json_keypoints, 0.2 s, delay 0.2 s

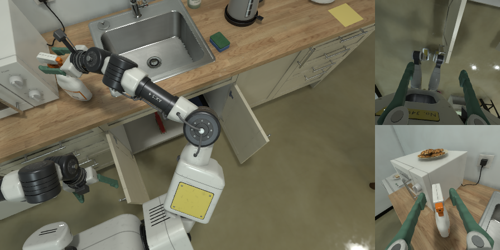R 830 -121 992, 63 70 -34, 74 -67 2, 66. L 399 -69 721, -21 -1 -98, 0 -100 1, 124. Camera 202 -369 1571, 34 -15 -93, -40 -92 0
{"right": {"points": [753.9, -204.5, 1032.3, 798.0, -92.4, 990.7, 861.9, -149.8, 992.5]}, "left": {"points": [424.3, -68.6, 838.2, 399.0, -141.4, 721.3, 398.7, 2.6, 720.5]}}

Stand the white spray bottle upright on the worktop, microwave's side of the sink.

{"right": {"points": [742.2, -217.4, 1038.5, 786.4, -105.3, 996.8, 850.3, -162.8, 998.5]}, "left": {"points": [424.3, -68.9, 838.4, 399.1, -141.7, 721.5, 398.7, 2.3, 720.7]}}
